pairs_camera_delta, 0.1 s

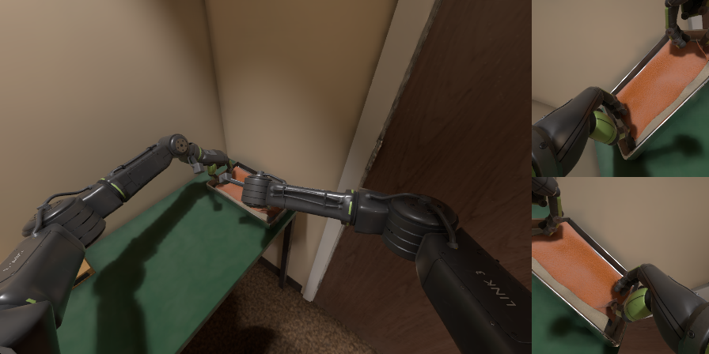R 17 81 683, 2 65 76, 43 -69 58, 19, tips 15 30 124, 24 64 125, 6 63 125, -10 40 66, -22 39 59. L -156 1 776, 7 67 74, -78 50 -38, 18, tips 15 -30 124, 24 -64 126, 6 -63 125, -10 -40 66, -22 -40 58. Base. Head 10 42. Camera 565, 0 -74 -67

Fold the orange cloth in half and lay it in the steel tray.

R: position x=-1 y=-1 z=-2 grip=-1 thumb thumb_x=+0 thumb_y=+0 thumb_z=+0 index index_x=+0 index_y=+0 index_z=+0 middle middle_x=+0 middle_y=+0 middle_z=+0 ring ring_x=+0 ring_y=+0 ring_z=+0 little little_x=+1 little_y=+0 little_z=-1 | L: position x=-1 y=-1 z=-3 grip=-1 thumb thumb_x=+0 thumb_y=+0 thumb_z=+0 index index_x=+0 index_y=+0 index_z=+0 middle middle_x=+0 middle_y=+0 middle_z=+0 ring ring_x=+0 ring_y=+0 ring_z=-1 little little_x=+0 little_y=+0 little_z=+0 | base forward=+0 left=+0 turn_left=+0.0 | head pan=+0.1 tilt=+0.0
